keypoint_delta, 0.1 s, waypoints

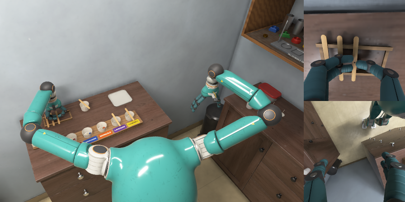R 320 890 905, 0 100 0, -98 0 -19, 126, tips 0 -75 146, 12 74 147, -12 74 147. L -528 1089 979, 0 100 0, 89 0 45, 5, tips 0 12 129, 12 -10 130, -12 -10 130. Base. Camera 1099, 2 69 73, 100 -4 0

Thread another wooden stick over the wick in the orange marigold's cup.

R500500500 L500500500496500498504500502t500497499i500501499m500501500 B500501500
